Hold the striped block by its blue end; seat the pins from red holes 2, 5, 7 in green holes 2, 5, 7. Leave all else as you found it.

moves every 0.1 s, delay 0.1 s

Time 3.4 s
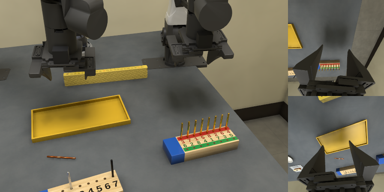C534 R457591399498600502599502517075 L526589410499600500599501516075

hold
R500499496499498498500 L498501496500503500500
R501499490496494496500 L496502490499508501500
R503498486495489493500 L493503482499513501500
R504496485494486490500 L491503475498517501500
R506494483494484489500 L490503472498520500500
R507494482493482488500 L490503471498521501500
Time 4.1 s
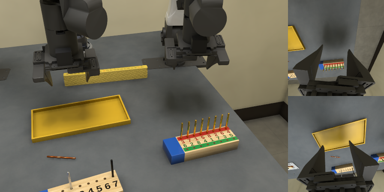C534 R458592395505600498596496528075 L524590406499600500600501503075

R508495482493481488500 L489503471498522501500
R508494483492482488500 L489504472498522501500
R508493483492482489500 L490505472498521500500
R507494483493482489500 L490505471499521500500
R507495484493482489500 L491505471499521500500
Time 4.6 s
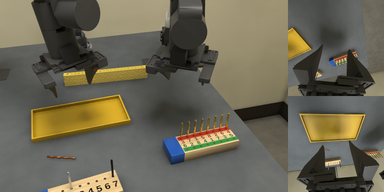C534 R462591387523597490582486555075 L520592394498600498595501470075

R507496484493482489500 L491505471499521501500
R507496485493482489500 L491504474499521501500
R507495484492482488500 L491503475500522501500
R507494483492482488500 L491502476500522500500
R508494482492482489500 L492504475500522500500
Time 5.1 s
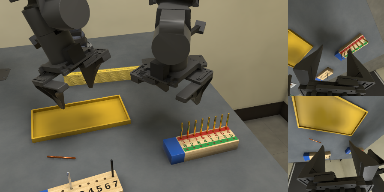C534 R466591380541591490560482578075 L517594382497600498580501441075

R508498482493482490500 L492505474500521501500
R508506483495482491500 L491506474500521501500
R508509483495482491500 L490505473500521501500
R509508482494481491500 L489505473500522500500
R509506483494482490500 L490509475499520500500
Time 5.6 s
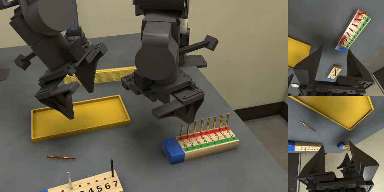C534 R470590372557582494533484593075 L514596370497600497557500418075

R509505484494482491500 L492515479499517501500
R509504483494482490500 L494520486500512501500
R509503482494482490500 L495522492
R508501482494482489500 L496519496501504500500
R508500483493482490500 L497516501
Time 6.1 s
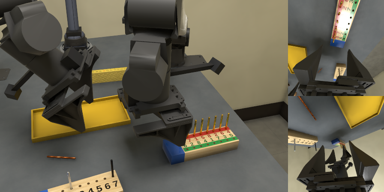C534 R473592365569572505502490600075 L511601362496600496537498407075

R507501485494482490500 L497513502
R507504485495483491500
R506507487496486492500 L498508502
R505509488496490494500
R503510493498493496500
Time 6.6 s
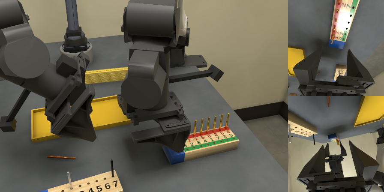C534 R476592359576563517477501597075 L511604361496600496536498407075

R501512497
R499510500
R499508500
hold
hold
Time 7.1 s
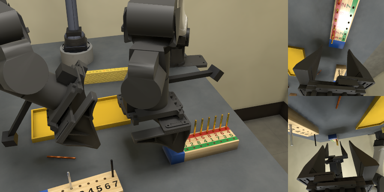C534 R478595357577560521470506595075 L511604361496600496536498407075

L499508502
L503512501501500500500
L507518501501499499500
L506522500
L506522499500500499500
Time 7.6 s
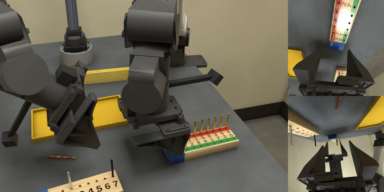C534 R478595357577560521470506595075 L512607361496600496536498407075

L505520499500500499500
L504517500
L504514501
L504511502
L504510503
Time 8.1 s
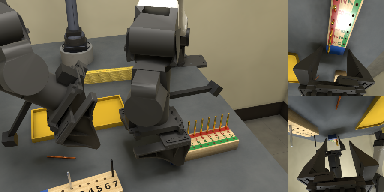C534 R478595357577560521470506595075 L513612360496600494536496407075

L504508502
hold
L504506502501500499460
L504506502501500499460
L504506502502500499460
hold
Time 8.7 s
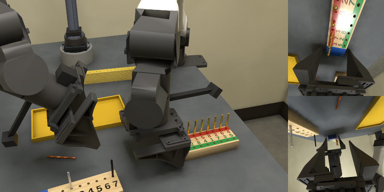C534 R478595357577560521470506595075 L513613361496600495536496407075

hold
hold
L503503500501500499460
L503504500501500499490
L504504500501500499490
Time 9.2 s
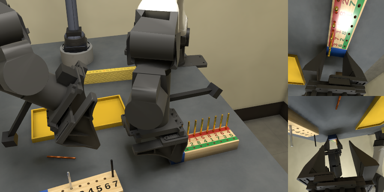C534 R478595357577560521470506595075 L513613361496600495536497407050

L504504500501500499490
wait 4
L499489501499500499500
L493477504498500499500
L488476511498500500500
L482480515
L483490515
L487500512
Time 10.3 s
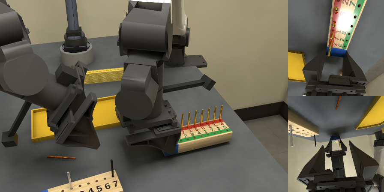C534 R478595357577560521470506595075 L508610365496600496536498407050

L494510508500500500500
L498515505502500500500
hold
L501505501501500499500
L502504501
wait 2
L501503500500500500500
L502501500500500500525
hold
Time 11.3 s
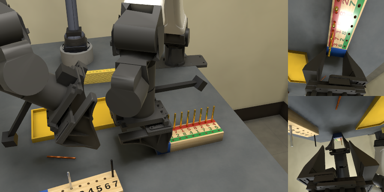C534 R478595357577560521470506595075 L506613368495600495536498407050

L501501501
hold
L501499500
L501490501499500500500
L501478501
L502463499
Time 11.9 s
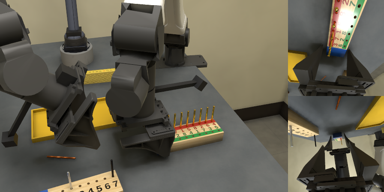C534 R478595357577560521470506595075 L506613368495600496536498407075

R500505501 L505452496497499502460
R508506505501499501500 L508451498495500505460
R518507508 L514457503495500509460
R531507511501500501500 L521467506493501513477
R543506514 L525474506492501516500
